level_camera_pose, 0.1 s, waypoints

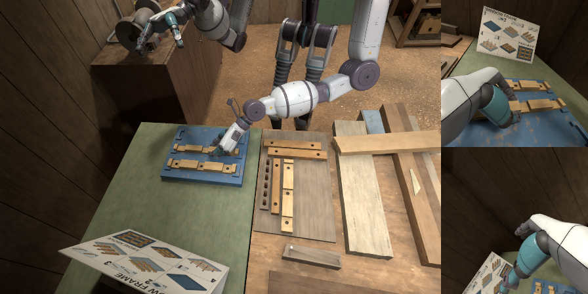R -262 409 756, -3 33 -95, -100 1 3, 119, tips 21 -14 152, 30 130 154, 6 130 154. L -151 838 624, -71 69 14, 17 -2 98, 12, tips 21 -34 153, 23 -78 155, 9 -56 78. Camera 892, -11 79 60, 99 13 0
R434602439497533405400501503119t500500500i500500500m500500500 L462709406429569514517498598012t500500500i500500500m500500500

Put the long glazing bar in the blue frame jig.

R434602439497532405400501504119 L462709406428569514517498599015t500502500m500501501
